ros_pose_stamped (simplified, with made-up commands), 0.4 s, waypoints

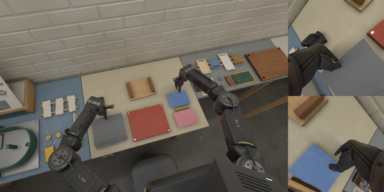R 596 -253 873, -57 2 -82, 82 -3 -57, 18, tips 13 18 104, 13 61 105, 5 37 62, -8 34 55, -18 33 50. L 514 271 884, -56 -1 -83, -83 -1 56, 0, tips 13 -31 105, 14 -46 106, 6 -37 61, -8 -34 55, -18 -33 50. Base. Camera 205 153 1830, 38 -15 -91, -26 -96 5
right_pose: {position: {x: 0.5960, y: -0.2526, z: 0.8726}, orientation: {x: -0.686, y: -0.664, z: 0.207, w: 0.213}}
right_gripper: {position: 0.0183}
right_thumb: {thumb_x: 0.0126, thumb_y: 0.0178, thumb_z: 0.1043}
right_index: {index_x: 0.0126, index_y: 0.0608, index_z: 0.1052}
right_middle: {middle_x: 0.0054, middle_y: 0.0366, middle_z: 0.0623}
right_ring: {ring_x: -0.0084, ring_y: 0.0339, ring_z: 0.0552}
right_little: {little_x: -0.0182, little_y: 0.0330, little_z: 0.0498}
left_pose: {position: {x: 0.5140, y: 0.2713, z: 0.8841}, orientation: {x: 0.680, y: -0.672, z: -0.207, w: 0.211}}
left_gripper: {position: 0.0000}
left_thumb: {thumb_x: 0.0127, thumb_y: -0.0312, thumb_z: 0.1052}
left_index: {index_x: 0.0136, index_y: -0.0456, index_z: 0.1060}
left_middle: {middle_x: 0.0056, middle_y: -0.0366, middle_z: 0.0615}
left_ring: {ring_x: -0.0084, ring_y: -0.0338, ring_z: 0.0551}
left_little: {little_x: -0.0179, little_y: -0.0330, little_z: 0.0497}
base: {forward: 0.0000, left: 0.0000, turn_left: 0.000}

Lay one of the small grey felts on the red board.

right_pose: {position: {x: 0.5958, y: -0.2527, z: 0.8728}, orientation: {x: -0.686, y: -0.664, z: 0.207, w: 0.213}}
right_gripper: {position: 0.0182}
right_thumb: {thumb_x: 0.0127, thumb_y: 0.0179, thumb_z: 0.1044}
right_index: {index_x: 0.0130, index_y: 0.0611, index_z: 0.1055}
right_middle: {middle_x: 0.0056, middle_y: 0.0366, middle_z: 0.0627}
right_ring: {ring_x: -0.0084, ring_y: 0.0331, ring_z: 0.0553}
right_little: {little_x: -0.0180, little_y: 0.0322, little_z: 0.0497}
left_pose: {position: {x: 0.4739, y: 0.2704, z: 0.9530}, orientation: {x: 0.679, y: -0.672, z: -0.207, w: 0.211}}
left_gripper: {position: 0.0002}
left_thumb: {thumb_x: 0.0128, thumb_y: -0.0399, thumb_z: 0.1025}
left_index: {index_x: 0.0148, index_y: -0.0354, index_z: 0.1032}
left_middle: {middle_x: 0.0056, middle_y: -0.0366, middle_z: 0.0573}
left_ring: {ring_x: -0.0084, ring_y: -0.0338, ring_z: 0.0521}
left_little: {little_x: -0.0171, little_y: -0.0331, little_z: 0.0467}
base: {forward: 0.0000, left: 0.0002, turn_left: 0.000}
